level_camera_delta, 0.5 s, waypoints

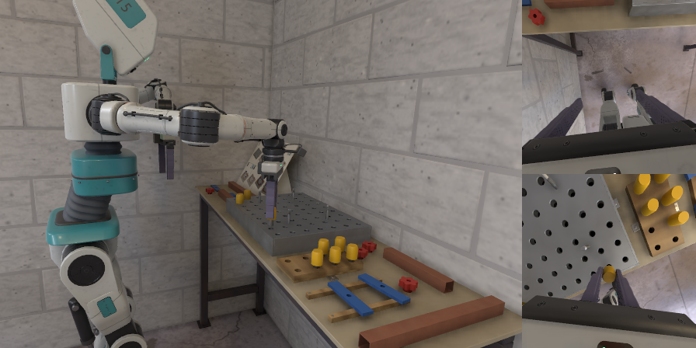R 43 317 991, 0 100 0, -20 0 -98, 29. L -373 267 1310, 0 100 0, 48 0 -88, 128. Base. Camera 424, 1 19 98, 100 -3 0

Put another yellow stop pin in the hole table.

R500505500500500500471 L500500500 B500500500
